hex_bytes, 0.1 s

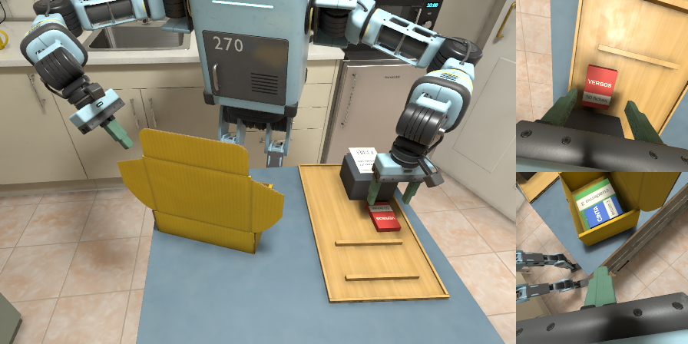R -310 456 644, 54 83 -14, -39 10 -92, 0. L 330 530 543, 0 100 0, -100 0 -5, 76. Base. Camera 612, 2 64 77, 100 -3 0

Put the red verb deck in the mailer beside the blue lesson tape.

800800800800800800FFF7E57F285A800800800557800800800
